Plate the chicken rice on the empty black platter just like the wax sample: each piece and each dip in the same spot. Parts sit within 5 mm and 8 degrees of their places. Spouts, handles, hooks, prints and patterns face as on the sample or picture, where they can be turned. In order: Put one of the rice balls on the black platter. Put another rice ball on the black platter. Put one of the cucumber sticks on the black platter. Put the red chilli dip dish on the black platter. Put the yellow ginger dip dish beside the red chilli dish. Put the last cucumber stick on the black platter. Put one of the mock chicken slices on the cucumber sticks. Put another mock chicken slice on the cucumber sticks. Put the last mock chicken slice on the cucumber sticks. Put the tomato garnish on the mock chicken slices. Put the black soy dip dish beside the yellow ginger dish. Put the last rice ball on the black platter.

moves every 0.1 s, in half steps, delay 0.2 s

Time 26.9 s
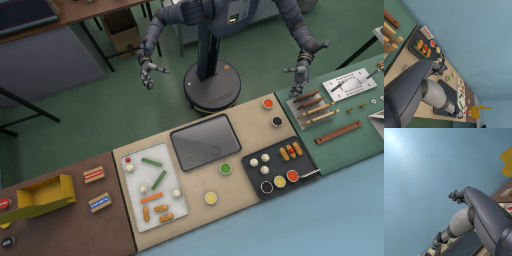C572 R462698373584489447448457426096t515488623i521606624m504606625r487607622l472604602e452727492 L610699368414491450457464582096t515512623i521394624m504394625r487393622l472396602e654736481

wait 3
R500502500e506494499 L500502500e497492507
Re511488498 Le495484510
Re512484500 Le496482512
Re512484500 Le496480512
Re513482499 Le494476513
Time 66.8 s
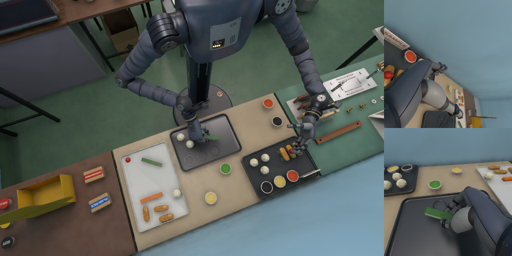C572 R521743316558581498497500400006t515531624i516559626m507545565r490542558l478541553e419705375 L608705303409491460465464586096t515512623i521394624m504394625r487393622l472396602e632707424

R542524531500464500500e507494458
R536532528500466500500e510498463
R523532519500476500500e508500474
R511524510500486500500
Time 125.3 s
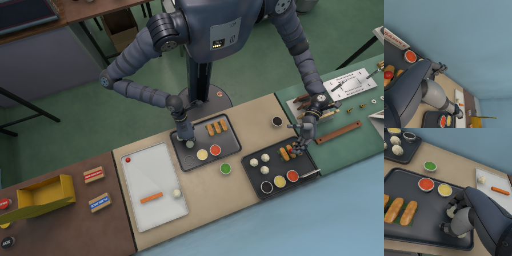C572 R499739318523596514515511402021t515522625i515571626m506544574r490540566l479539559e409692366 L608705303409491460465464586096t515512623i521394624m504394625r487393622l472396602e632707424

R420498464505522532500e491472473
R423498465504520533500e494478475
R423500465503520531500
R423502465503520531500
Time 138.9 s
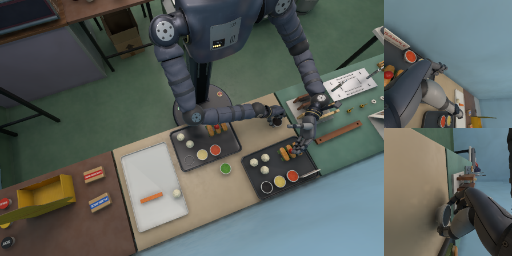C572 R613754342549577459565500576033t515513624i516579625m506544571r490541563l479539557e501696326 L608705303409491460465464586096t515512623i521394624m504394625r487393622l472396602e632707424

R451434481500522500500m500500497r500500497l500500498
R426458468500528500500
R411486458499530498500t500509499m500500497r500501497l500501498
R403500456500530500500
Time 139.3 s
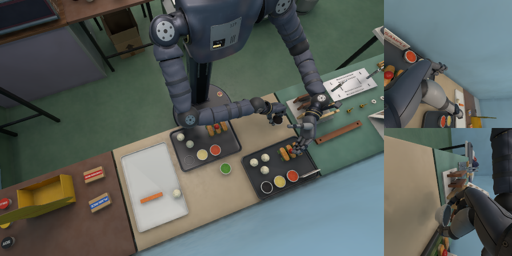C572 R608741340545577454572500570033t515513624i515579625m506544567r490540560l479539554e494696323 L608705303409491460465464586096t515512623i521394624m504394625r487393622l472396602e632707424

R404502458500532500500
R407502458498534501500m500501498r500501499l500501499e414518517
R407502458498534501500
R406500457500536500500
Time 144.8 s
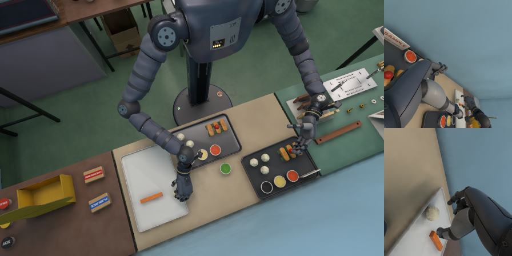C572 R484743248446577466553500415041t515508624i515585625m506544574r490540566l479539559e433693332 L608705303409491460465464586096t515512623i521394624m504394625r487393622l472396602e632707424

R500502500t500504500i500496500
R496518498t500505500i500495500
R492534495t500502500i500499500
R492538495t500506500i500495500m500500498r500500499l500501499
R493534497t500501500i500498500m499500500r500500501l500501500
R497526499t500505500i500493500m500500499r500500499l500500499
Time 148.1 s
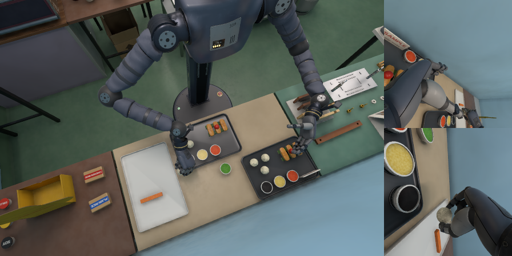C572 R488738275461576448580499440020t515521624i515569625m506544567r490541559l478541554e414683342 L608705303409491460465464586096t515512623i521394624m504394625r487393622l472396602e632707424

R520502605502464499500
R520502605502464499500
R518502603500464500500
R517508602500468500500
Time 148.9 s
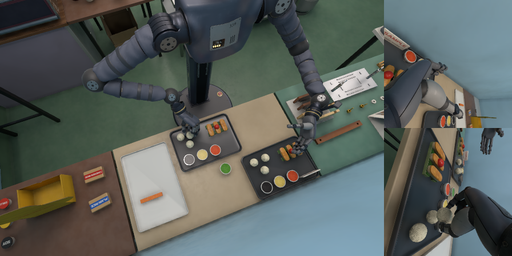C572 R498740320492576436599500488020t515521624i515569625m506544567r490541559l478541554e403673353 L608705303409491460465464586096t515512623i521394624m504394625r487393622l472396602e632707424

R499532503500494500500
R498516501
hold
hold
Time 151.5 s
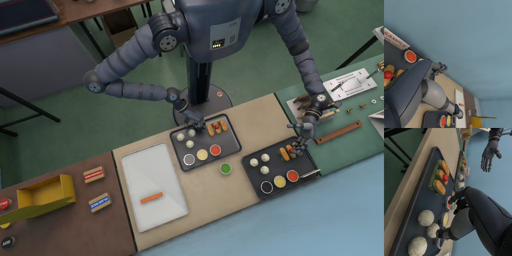C572 R506739324503576436600500504047t515504625i515589626m506544573r490540564l478541557e404674352 L608705304409491460465464586096t515512623i521394624m504394625r487393622l472396602e632707424

R600460484502472499500l501500501
R598462485502470499500l501498502
R598462485500470500500
R598460485500470500500l500499501
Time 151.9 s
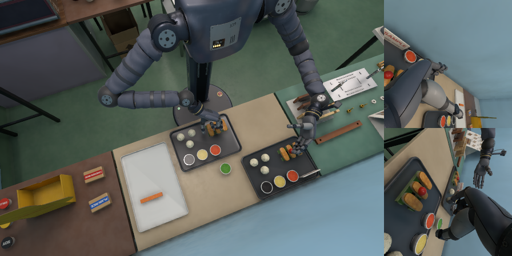C572 R527730320516577438597500524047t515504625i515589626m506543574r490540566l478540558e416683341 L608705303409491459465464586096t515512623i521394624m504394625r487393622l472396602e632707424

R598460485502468499500
R597462483502468499500
R599460482500470500500
R600460484500470500500e594466438
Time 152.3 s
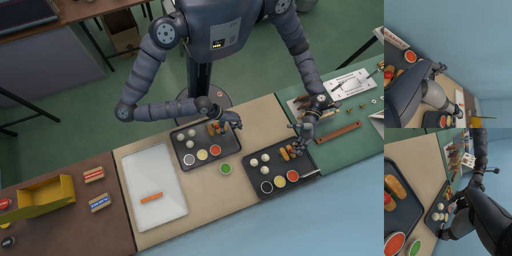C572 R550721317530577443588500547047t515504625i515589626m506543574r490540566l478539559e434685325 L608705303409491459465464586096t515512623i521394624m504394625r487393622l472396602e632707424

R598460485502470499500
R597460483502474499500
R591462484500476500500
R583466487500480500500
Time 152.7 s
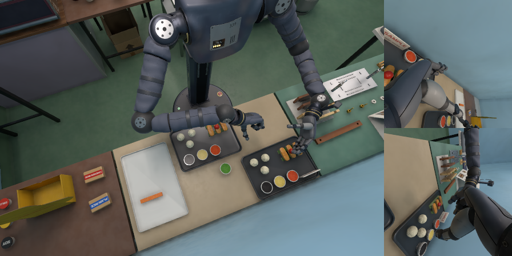C572 R572712313542577451576500565047t515504625i515589626m506543574r490540566l478539559e454679312 L608705303409491459465464586096t515512623i521394624m504394625r487393622l472396602e632707424

R566474490502486499500
R546482495501492497500
R522490498499496498500
hold
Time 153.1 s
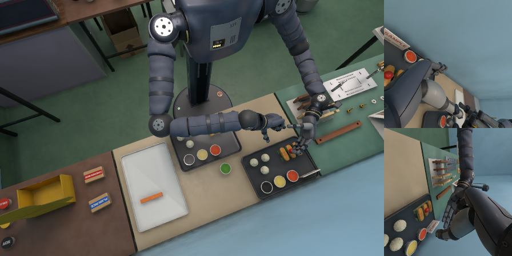C572 R589706311548577458567500575047t515504625i515589626m506543574r490540566l478539559e472672307 L608705303409491459465464586096t515512623i521394624m504394625r487393622l472396602e632707424

hold
R499500498
hold
hold
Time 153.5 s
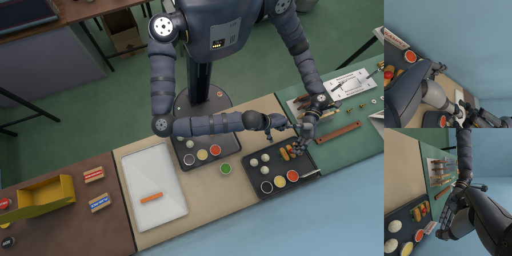C572 R591705311549576458566500575047t515504625i515589626m506543574r490540566l478539559e475672307 L608705303409491460465464586096t515512623i521394624m504394625r487393622l472396602e632707424

hold
hold
hold
hold
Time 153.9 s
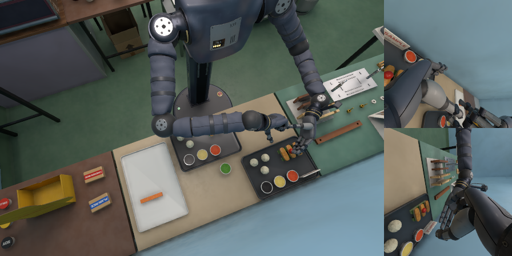C572 R591705310549576458566500575047t515504625i515589626m506543574r490540566l478539559e475672307 L608705303409491460465464586096t515512623i521394624m504394625r487393622l472396602e632707424

hold
hold
hold
hold
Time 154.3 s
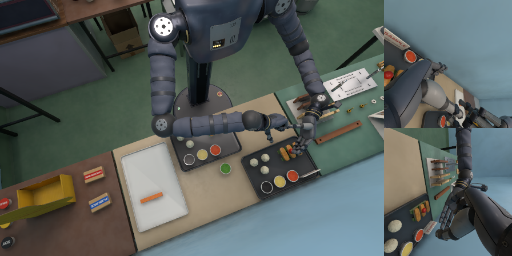C572 R591705310549576458566500575047t515504625i515589626m506543574r490540566l478539559e475672307 L608705303409491460465464586096t515512623i521394624m504394625r487393622l472396602e632707424

done
